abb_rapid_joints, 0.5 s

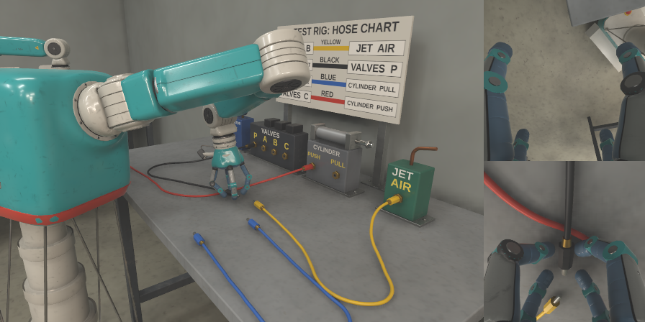R joints 90 96 -106 142 79 -72 118, 283 -386 13, -2 -16 -99, 59 -80 12, 35, tips 0 -22 121, 23 0 122, 0 27 123, -27 0 123. L joints 104 90 -87 123 -69 86 -37, 369 328 170, 0 0 -100, 0 -100 0, 126, tips 0 73 123, 73 0 123, 0 -73 123, -73 0 123. Torso joints 384. Base. Camera -478 -793 385, 85 42 -31, 44 -90 -1
T_ROB_R: MoveAbsJ [90.2,96.0,-106.4,141.7,79.1,-72.0,117.9], vmax, fine, tool0;
T_ROB_R: g_MoveTo 35.5;
T_ROB_R: Set_thumb [0.0,-22.3,121.1];
T_ROB_R: Set_index [22.9,0.0,121.6];
T_ROB_R: Set_middle [0.0,26.6,122.9];
T_ROB_R: Set_ring [-26.8,0.0,122.9];
T_ROB_L: MoveAbsJ [104.3,89.6,-87.1,123.3,-69.1,86.1,-36.6], vmax, fine, tool0;
T_ROB_L: g_MoveTo 126.1;
T_ROB_L: Set_thumb [0.0,72.7,123.1];
T_ROB_L: Set_index [72.8,0.0,123.1];
T_ROB_L: Set_middle [0.0,-72.8,123.1];
T_ROB_L: Set_ring [-72.8,0.0,123.1];
Set_torso [384.0];
Set_base [0.0,0.0,0.0];

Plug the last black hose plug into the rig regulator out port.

T_ROB_R: MoveAbsJ [89.9,94.9,-106.4,141.8,78.6,-71.9,119.3], vmax, fine, tool0;
T_ROB_R: g_MoveTo 44.6;
T_ROB_R: Set_thumb [0.0,-32.0,125.4];
T_ROB_R: Set_index [31.2,0.0,124.8];
T_ROB_R: Set_middle [0.0,27.2,123.1];
T_ROB_R: Set_ring [-26.7,0.0,123.0];
T_ROB_L: MoveAbsJ [104.3,89.5,-87.1,123.2,-69.1,86.2,-36.6], vmax, fine, tool0;
